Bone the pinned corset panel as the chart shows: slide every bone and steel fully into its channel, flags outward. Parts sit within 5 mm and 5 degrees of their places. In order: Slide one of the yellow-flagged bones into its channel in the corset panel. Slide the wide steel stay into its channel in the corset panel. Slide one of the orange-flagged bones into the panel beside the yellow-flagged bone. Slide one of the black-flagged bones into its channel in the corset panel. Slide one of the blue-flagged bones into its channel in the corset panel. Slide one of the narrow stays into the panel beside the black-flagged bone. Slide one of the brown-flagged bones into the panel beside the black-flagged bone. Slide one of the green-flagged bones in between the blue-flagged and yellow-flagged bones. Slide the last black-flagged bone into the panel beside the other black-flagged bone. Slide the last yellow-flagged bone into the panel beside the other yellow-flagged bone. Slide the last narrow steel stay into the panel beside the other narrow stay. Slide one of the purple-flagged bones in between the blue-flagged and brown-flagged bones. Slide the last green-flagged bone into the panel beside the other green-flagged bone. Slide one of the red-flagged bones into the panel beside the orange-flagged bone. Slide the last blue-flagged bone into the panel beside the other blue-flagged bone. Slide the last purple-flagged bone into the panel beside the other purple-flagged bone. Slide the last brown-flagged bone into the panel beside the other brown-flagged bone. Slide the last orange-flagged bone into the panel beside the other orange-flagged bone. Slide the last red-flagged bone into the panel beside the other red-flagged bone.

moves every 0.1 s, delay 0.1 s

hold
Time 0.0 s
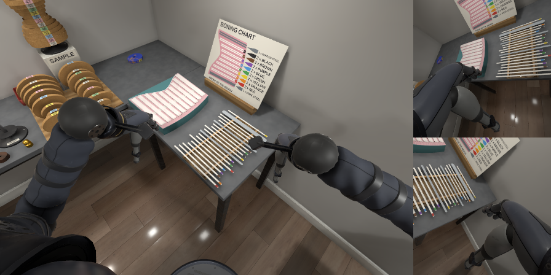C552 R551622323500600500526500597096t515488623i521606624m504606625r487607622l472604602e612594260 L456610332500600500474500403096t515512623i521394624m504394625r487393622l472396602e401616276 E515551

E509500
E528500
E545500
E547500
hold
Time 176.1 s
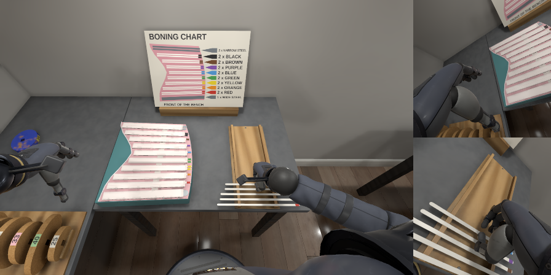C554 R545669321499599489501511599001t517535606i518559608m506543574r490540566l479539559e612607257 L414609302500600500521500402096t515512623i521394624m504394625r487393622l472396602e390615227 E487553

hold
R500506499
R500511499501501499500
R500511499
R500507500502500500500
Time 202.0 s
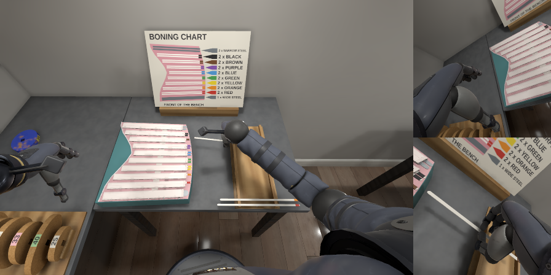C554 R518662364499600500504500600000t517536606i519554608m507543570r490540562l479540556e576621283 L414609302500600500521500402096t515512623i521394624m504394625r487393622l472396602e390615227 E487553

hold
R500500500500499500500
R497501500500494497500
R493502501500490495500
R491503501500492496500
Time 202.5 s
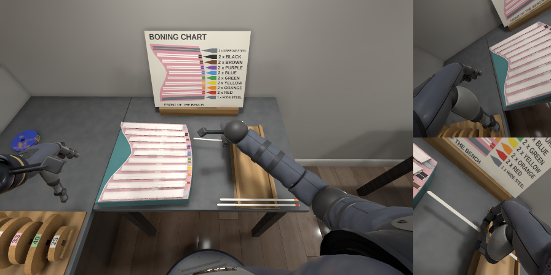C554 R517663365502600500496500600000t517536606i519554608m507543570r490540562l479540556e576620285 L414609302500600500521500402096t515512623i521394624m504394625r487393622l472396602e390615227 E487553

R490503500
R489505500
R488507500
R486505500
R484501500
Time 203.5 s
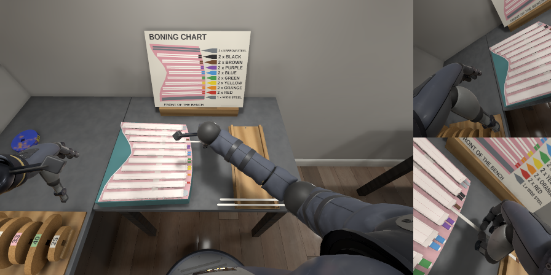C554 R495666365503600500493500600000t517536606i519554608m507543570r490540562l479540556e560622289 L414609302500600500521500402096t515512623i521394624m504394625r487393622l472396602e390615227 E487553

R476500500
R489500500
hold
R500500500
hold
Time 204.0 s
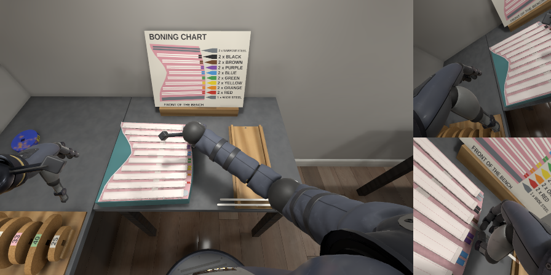C554 R486666365503600500494500600000t517536606i519554608m507543570r490540562l479540556e550621291 L414609302500600500521500402096t515512623i521394624m504394625r487393622l472396602e390615227 E487553

Rt500501500
Ri500499500
R501500500t500499500i500501500
Rt500498500i500503500
Rt500497500
Rt500499500i499504500m500500501r500500501l500500501
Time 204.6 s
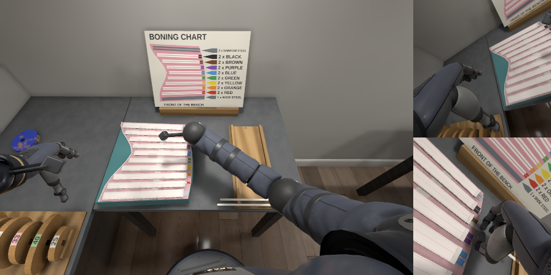C554 R486666366503600500494500600000t517536606i519555608m507543570r490540562l479540556e550621291 L414609302500600500521500402096t515512623i521394624m504394625r487393622l472396602e390615227 E487553

R501500500m500500502r500500502l500500502
R504499500t500501500
R510498499499501500500m499500502r500500502l500500502e510499501
R522496499495502501500m499500502r500500502
R533494499492503501500l500499501
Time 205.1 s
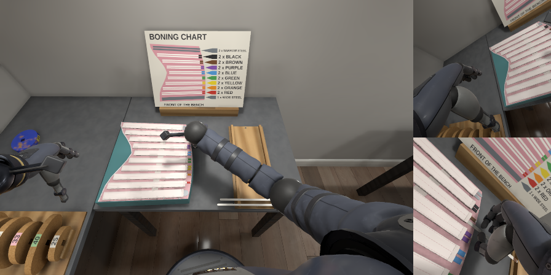C554 R488666365503600500494501600001t517535606i518559608m507543572r491540564l479540558e552621291 L414609302500600500521500402096t515512623i521394624m504394625r487393622l472396602e391615227 E487553

R541495497491504501500
R544497495491504501500
R545500494491503501500
R543502493492503501500
R538502494493503501500
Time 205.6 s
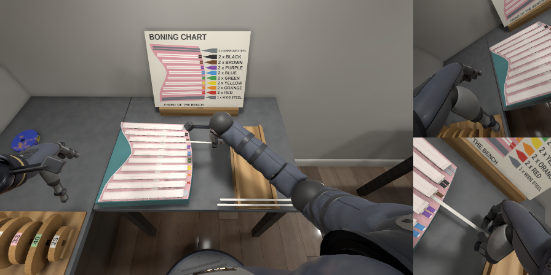C554 R509664363501599484500516599001t517535606i518559608m506543573r491540566l479539559e566621289 L414609302500600500521500402096t515512623i521394624m504394625r487393622l472396602e390615227 E487553

R530502495494502500500
R516505497496501500500
R502507499
R491505500
R483501501
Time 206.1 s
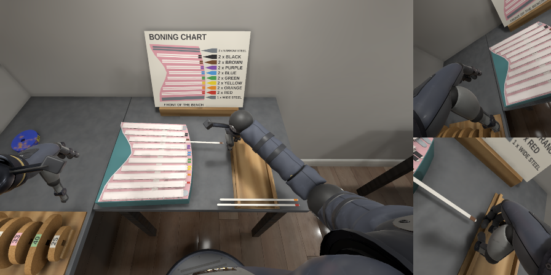C554 R521666360499597475503525597001t517535606i518559608m506543573r491540566l479539559e573620287 L414609302500600500521500402096t515512623i521394624m504394625r487393622l472396602e390615227 E487553

R471500501e480500509
R458499501e471499512
R451498501
R450498501
R455498501
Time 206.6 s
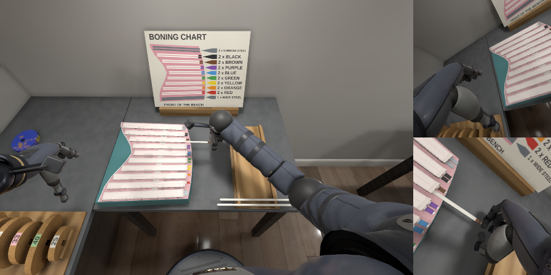C554 R504666361499597475503525597001t517535606i518559608m506543573r491540566l479539559e561620291 L414609302500600500521500402096t515512623i521394624m504394625r487393622l472396602e390615227 E487553

R461498501
R472498502
R482498503
R490498502
R494498501
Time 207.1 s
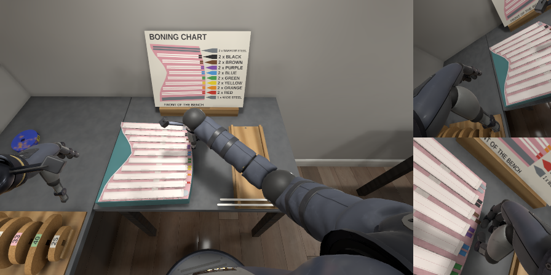C554 R485665362499597475503525597001t517535606i518559608m506543573r491540566l479539559e545617296 L414609302500600500521500402096t515512623i521394624m504394625r487393622l472396602e390615227 E487553

R495499500
R495500500
hold
hold
R505497498502500500500
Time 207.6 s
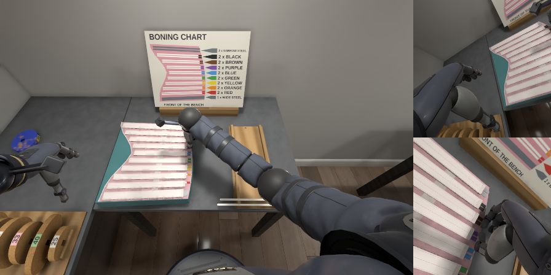C554 R483665362499597475503525597001t517535606i518559607m506543573r491540566l479539559e543617296 L414609302500600500521500402096t515512623i521394624m504394625r487393622l472396602e390615227 E487553

R512493494503499500500
R525494484503499500500
R535497474502500500500
R539500468502500500500e544513475
R540502466e545510473
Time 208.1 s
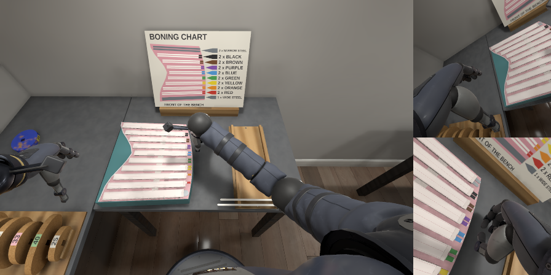C554 R493663356499598480503520598001t517535606i518559608m506543573r491540566l479539559e555621289 L414609302500600500521500402096t515512623i521394624m504394625r487393622l472396602e391615227 E487553

R539503465501500500500e545508470
R539503464502499500500
R539503464502499499500
R539504465502500499500
R539504465502500500500
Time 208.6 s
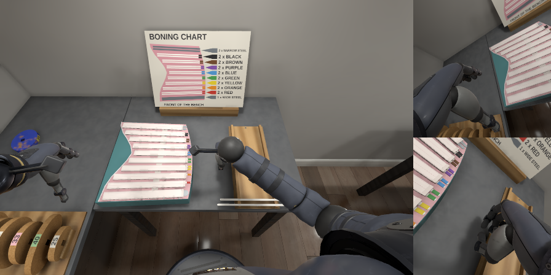C554 R514664337499599484502516599001t517535606i518559608m506543573r491540566l479539559e579625273 L414609302500600500521500402096t515512623i521394624m504394625r487393622l472396602e390615227 E487553

R538503465502500500500
R538504465502499500500
R538505466e544475469
R537507467501500500500e541471471
R534509469501500500500e535470473
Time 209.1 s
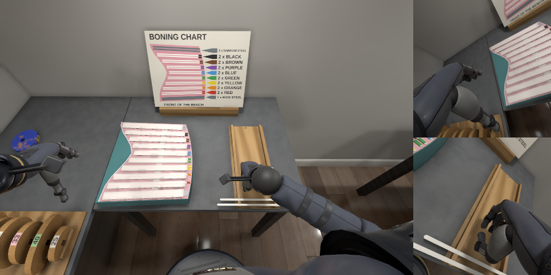C554 R535666318499599488501512599001t517535606i518559608m506543573r491540566l479539559e603616254 L414609302500600500521500402096t515512623i521394624m504394625r487393622l472396602e390615227 E487553

R525509477e525476480
R515508485e514485489
R507505493500500499500
hold
hold
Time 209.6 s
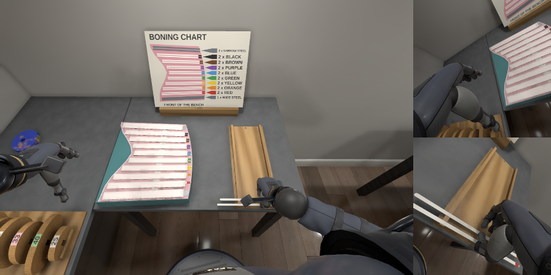C554 R546670307500599490501510599001t517535606i518559608m506543573r491540566l479539559e614606244 L414609302500600500521500402096t515512623i521394624m504394625r487393622l472396602e390615227 E487553

hold
hold
R500506500
R500510499500501500500
R500509499
R500506500502500500500
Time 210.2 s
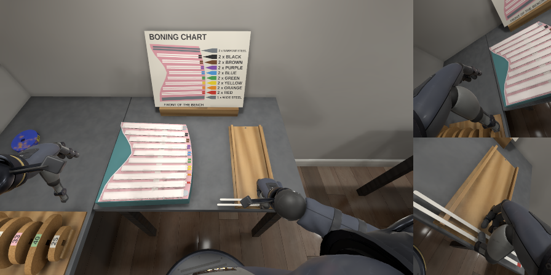C554 R546672307500599489501511599001t517535606i518559608m506543573r491540566l479539559e613607244 L414609302500600500521500402096t515512623i521394624m504394625r487393622l472396602e390615227 E487553

R500503503508500500500
R500500504514500500500
R500500502511500500500
R500500500
Rt500500501
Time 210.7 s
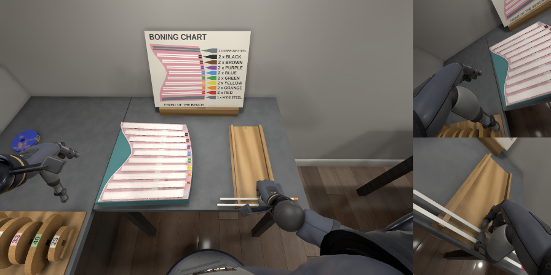C554 R546674308500600504502496600001t517535606i518559608m506543573r491540566l479539559e612607238 L414609302500600500521500402096t515512623i521394624m504394625r487393622l472396602e390615227 E487553

hold
hold
hold
Rt500504500i500495500
hold
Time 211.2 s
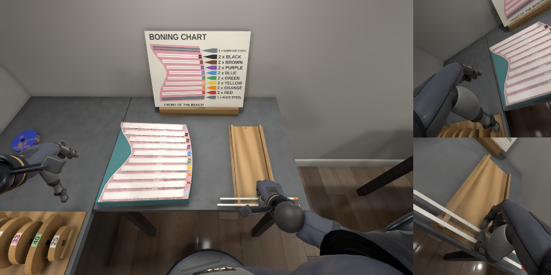C554 R546673308500600504502496600000t517536606i518559608m506543573r491540566l479539559e612607238 L414609302500600500521500402096t515512623i521394624m504394625r487393622l472396602e390615227 E487553

Ri501495500
Rt500498500i500499500
Rt500500499i500498499m500501499r500500499l500500499
Rm500501498r499500498l500501498
R500500500t500502499m500500498r499500497
R500497500m500500498
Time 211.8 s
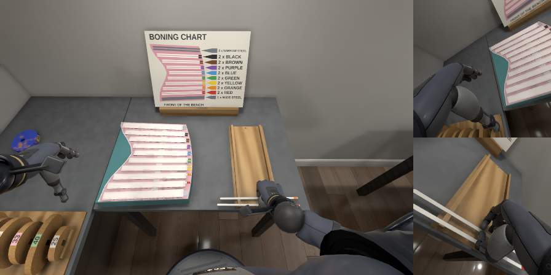C554 R546674308500600504502496600000t517537606i519555608m506544572r490540565l478539558e612607238 L414609302500600500521500402096t515512623i521394624m504394625r487393622l472396602e390615227 E487553

R500491501l501500499
R497482503t500501500
R490476508i500498499r500501499
R477477519499499501500
R466483529498499501500e473527532
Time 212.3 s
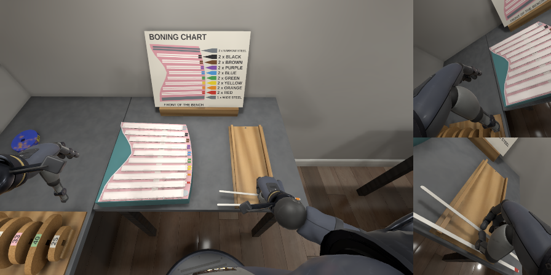C554 R543666311500600504501496600000t517538606i519555608m506544570r490541562l479540557e610610242 L414609302500600500521500402096t515512623i521394624m504394625r487393622l472396602e390615227 E487553

R461491533497498501500
R463497531
R473500522499499501500
R484500513499499501500
R493500505
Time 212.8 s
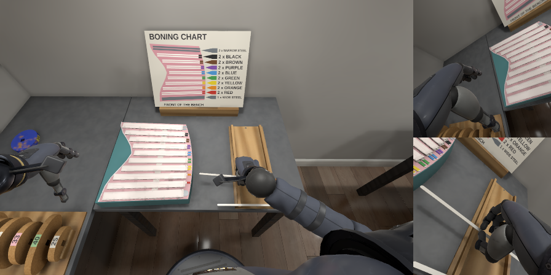C554 R527662325498600500499500600000t517538606i519555608m506544570r490541562l479540557e596621255 L414609302500600500521500402096t515512623i521394624m504394625r487393622l472396602e391615226 E487553

hold
hold
R500500500501499500500
R497500500501495499500
R494501499500490498500
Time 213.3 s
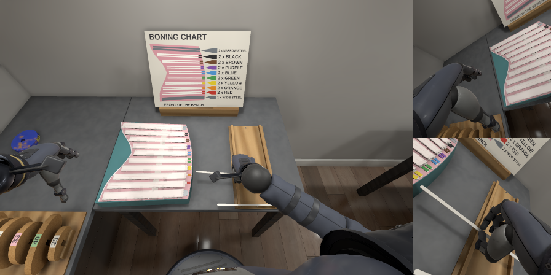C554 R525662326498600500498500600000t517538606i519555608m506544570r490541562l479540557e594622257 L414609302500600500521500402096t515512623i521394624m504394625r487393622l472396602e390615227 E487553

R492502500500492498500
R490503500
R488505500
R487507500
R486505499
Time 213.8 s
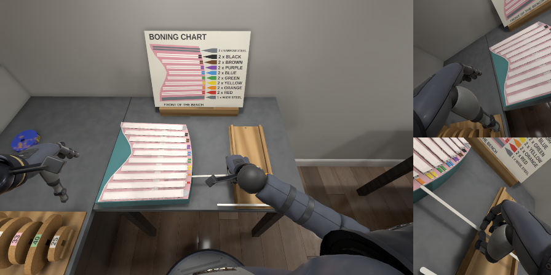C554 R520664326500600500488500599000t517538606i519555608m506544570r490541562l479540557e591623259 L414609302500600500521500402096t515512623i521394624m504394625r487393622l472396602e390615227 E487553

R485502499
R477501500
R468501500
R457500499e461512511
R449500499e455511512
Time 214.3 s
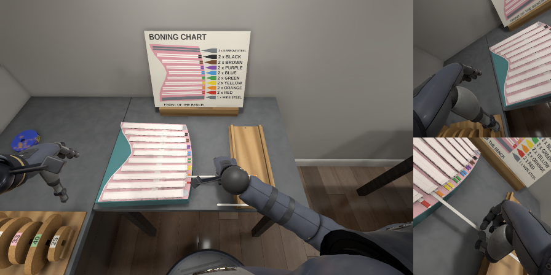C554 R506666326500600500488500599000t517538606i519555608m506544570r490541562l479540557e577628262 L414609302500600500521500402096t515512623i521394624m504394625r487393622l472396602e390615227 E487553

R455500499e459508509
R468500499e470504506
R484500499
R495500500
hold
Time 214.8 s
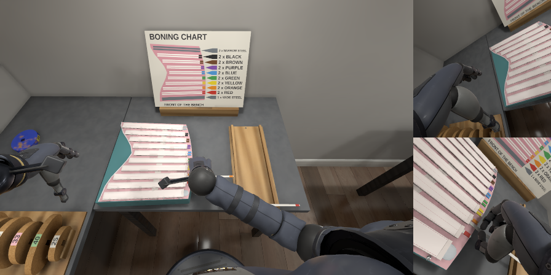C554 R489666326500600500488500599000t517538607i519555608m506544570r490541562l479540557e564631265 L414609302500600500521500402096t515512623i521394624m504394625r487393622l472396602e391615227 E487553

hold
hold
Rt500501500i500499500
Rt500499500i500501500
R501500500t500498500i500502500
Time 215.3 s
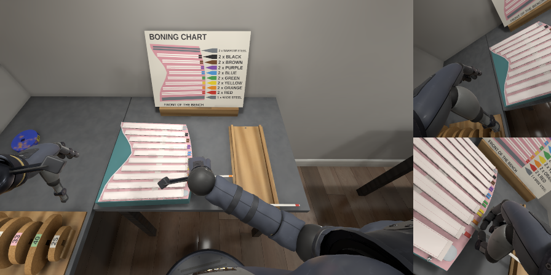C554 R489666326500600500488500599000t517537607i519555608m506544570r490541562l479540557e563631265 L414609302500600500521500402096t515512623i521394624m504394625r487393622l472396602e390615227 E487553

Rt500497500i500503500
Rt500498500i499504500m500500501r500500501l500500501
Rm500500502r500500502l500500502
Rm500500502
R501500500m500500502r500500502
R504499500m500500502l500500501
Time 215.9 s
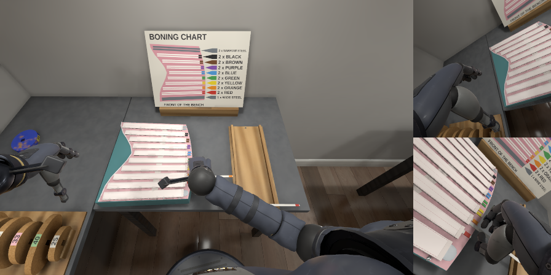C554 R489666326500600500488500599002t517535607i518559608m506544572r490541564l479540558e564631265 L414609302500600500521500402096t515512623i521394624m504394625r487393622l472396602e390615227 E487553

R510498500499501500500r500500501
R522495500494502500500r500499501l500499501
R533494500489503499500i500499500
R543495499488504499500
R548498497489504499500l501500500
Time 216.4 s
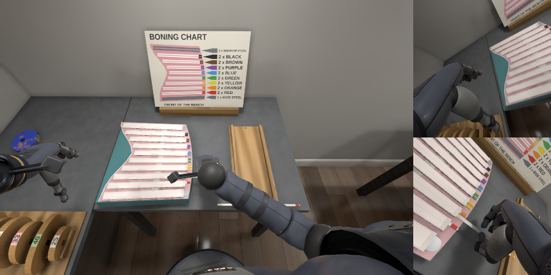C554 R498664326500600492491508599002t517535607i518560608m506543574r490540566l478539560e569630265 L414609302500600500521500402096t515512623i521394624m504394625r487393622l472396602e390615227 E487553

R550500496489504499500e536490496
R549501495490503499500
R544502496491503499500
R535502496492503500500
R519505498495502500500
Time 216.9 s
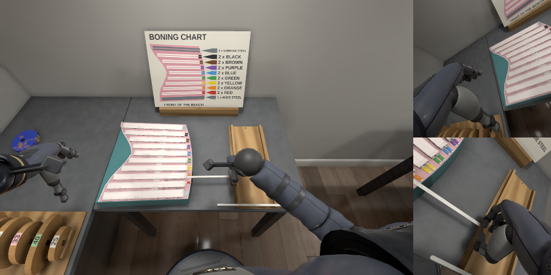C554 R524664323500596473498527596001t517535607i518559608m506543574r490540566l479539560e586625262 L414609302500600500521500402096t515512623i521394624m504394625r487393622l472396602e390615227 E487553

R504507499
R492505500
R483502500
R467499500
R453499500
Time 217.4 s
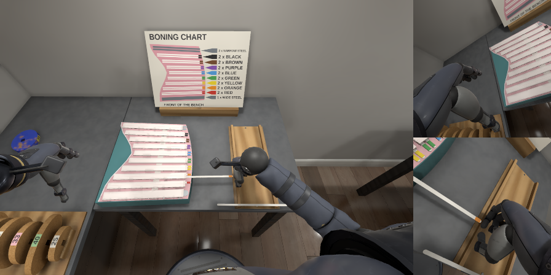C554 R524666322500595469500531595001t517535607i518559608m506543574r490540566l479539560e583626263 L414609302500600500521500402096t515512623i521394624m504394625r487393622l472396602e390615227 E487553

R446499500
R445498499
R448498499e459504517
R455498499e471498524
R468498500e484494524
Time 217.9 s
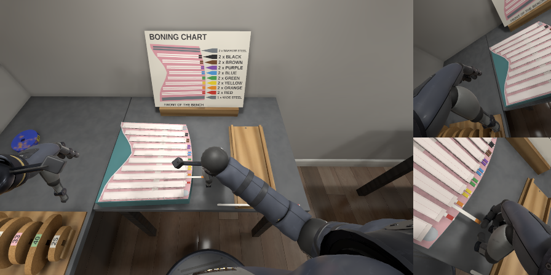C554 R498665322500595469500531595001t517535607i518559608m506543574r490540566l479539560e564630269 L414609302500600500521500402096t515512623i521394624m504394625r487393622l472396602e391615227 E487553

R481497500e493493519
R490498500e497496511
R495499500
R496499500
R495500500
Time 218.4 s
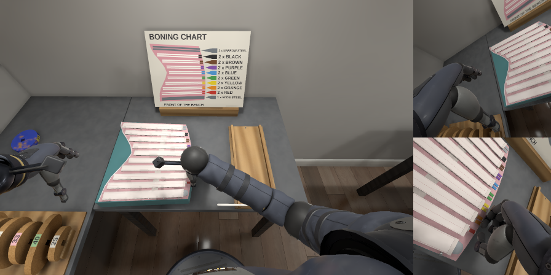C554 R487664322500595469500531595001t517535607i518559608m506543574r490540566l479539560e558627278 L414609302500600500521500402096t515512623i521394624m504394625r487393622l472396602e390615227 E487553

hold
hold
Ri500501500
hold
R501501499
R506498498501500500500
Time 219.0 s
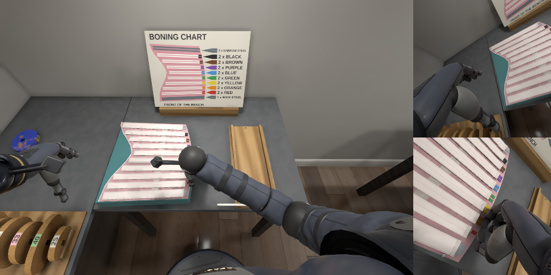C554 R486664322500595469500531595001t517535607i518559607m506544574r490540566l479539560e557627278 L414609302500600500521500402096t515512623i521394624m504394625r487393622l472396602e390615227 E487553

R514495497504500500500
R528495493505500500500
R541497487505500500500
R548500484505501500500
R550503482505501500500
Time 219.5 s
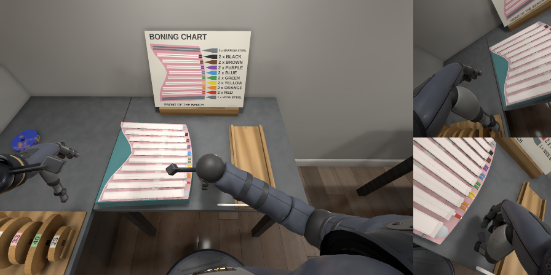C554 R503663317500597478501522597001t517535607i518559608m506544574r490540566l479539560e575627270 L414609302500600500521500402096t515512623i521394624m504394625r487393622l472396602e390615227 E487553

R550505482505500500500e555485476
R550505482505500499500e555479476
R549505482504501499500e552474475
R549506482504501500500e551469475
R548508483504500500500
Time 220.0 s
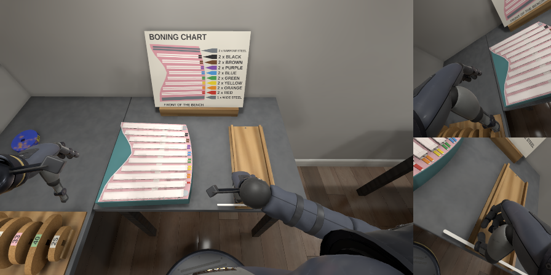C554 R530665307500599487502513599001t517535607i518559608m506544574r490540566l479539560e604615256 L414609302500600500521500402096t515512623i521394624m504394625r487393622l472396602e390615227 E487553

R544510484503500500500
R532510489502500500500
R520508493
R510505497
hold
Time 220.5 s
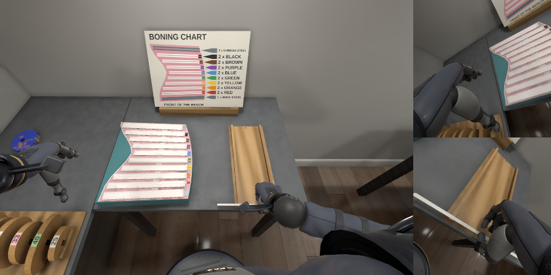C554 R545669302499599490501510599001t517535607i518559608m506544574r490540566l479539560e617602250 L414609302500600500521500402096t515512623i521394624m504394625r487393622l472396602e390615227 E487553

hold
hold
R500505500
R500510500
R500510500
R500506500501501499500
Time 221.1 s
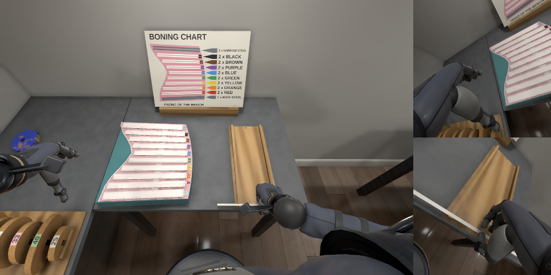C554 R545672302500599490501510599001t517535607i518559608m506544574r490540566l479539560e617602249 L414609302500600500521500402096t515512623i521394624m504394625r487393622l472396602e390615227 E487553

R500502502508500499500
R500500503514500500500
R500500502511500500500
R499500500504500500500
hold
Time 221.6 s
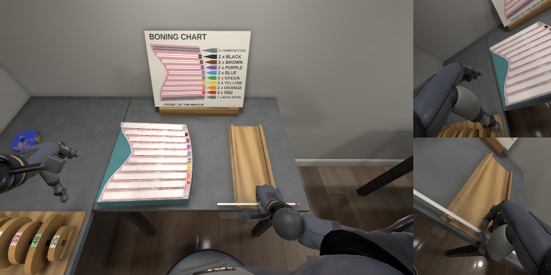C554 R545673304501600504502496600001t517535607i518559608m506544574r490540566l479539560e616604244 L414609302500600500521500402096t515512623i521394624m504394625r487393622l472396602e390615227 E487553

R500500501
Rt500504500i500496500
Ri500495500
Rt500504500i500495500
Ri501495500
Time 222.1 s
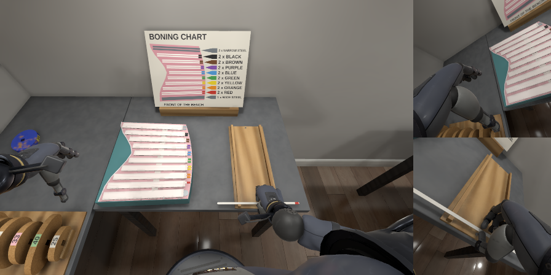C554 R545673304500600504502496600000t517538607i518556608m506544574r490540566l479539560e616604244 L414609302500600500521500402096t515512623i521394624m504394625r487393622l472396602e390615227 E487553

Rt500499499i500498499
Rm500500498r500501498l500500498
Rm500500497
R500497500t500502499i500498499r500500497l500500498
R500492500m500500498r500500498l500501498
R498484502e503496506
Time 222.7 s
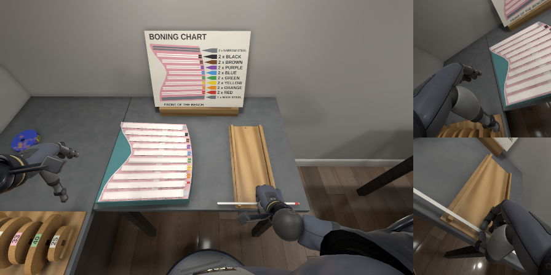C554 R545672304501600504502496600000t517537606i519554608m506544571r490540563l479539557e616604245 L414609302500600500521500402096t515512623i521394624m504394625r487393622l472396602e390615227 E487553

R492478505e501499510
R481478514499499500500
R469482523498498501500
R464489528498498502500
R465496526498498501500
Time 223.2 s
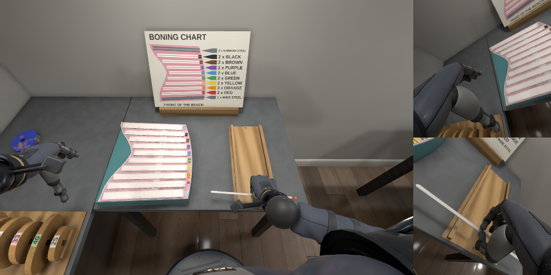C554 R537663310500600503501497600000t517537606i519554608m506544570r490541562l478540556e611609251 L414609302500600500521500402096t515512623i521394624m504394625r487393622l472396602e390615227 E487553

R474500519498499501500
R484500512
R494500505
R498500501
R500500500
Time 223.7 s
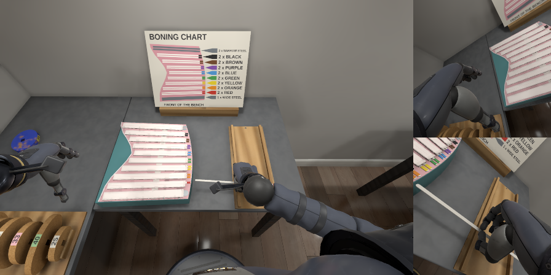C554 R525662319498600500499500600000t517537606i519554608m506544570r490541562l478540556e600618258 L414609302500600500521500402096t515512623i521394624m504394625r487393622l472396602e390615227 E487553

hold
R500500500500499500500
R498500500502495498500
R495501500504491496500
R492502500503494497500
R490503499501498499500
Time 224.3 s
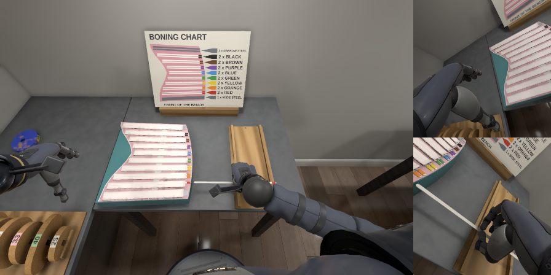C554 R524663319501600503492497600000t517537606i519554608m506544570r490541562l478540556e600617259 L414609302500600500521500402096t515512623i521394624m504394625r487393622l472396602e390615227 E487553

R489505499
R487507500
R486505500e488507504
R484502500
R477501499
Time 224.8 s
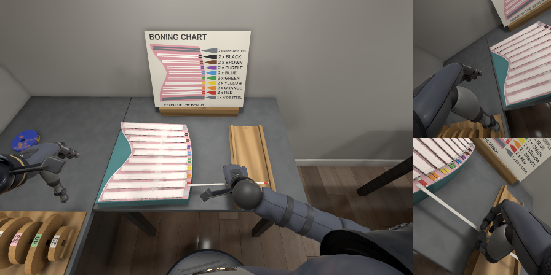C554 R518665319502600504490496599000t517537606i519554608m506544570r490541562l478540556e594621260 L414609302500600500521500402096t515512623i521394624m504394625r487393622l472396602e390615227 E487553

R470500499499500500500
R468500499498500500500
R469500499
R471501499498500500500
R471501500e472507509
